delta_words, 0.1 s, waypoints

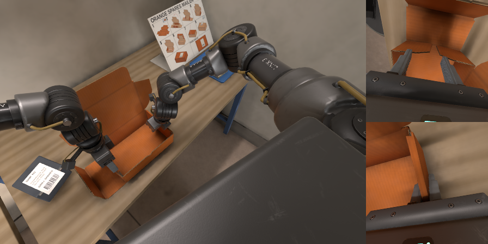R -117 660 448, -27 92 28, 71 0 70, 10. L -263 598 249, 4 100 -4, -68 6 73, 63. Base. Camera 686, 0 82 58, 100 0 0

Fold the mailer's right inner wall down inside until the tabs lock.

R down 19 away 5 tipaway 1 tipleft 2 close 1 L right 1 down 6 away 2 tipnear 1 tipright 1 close 1 B500500500
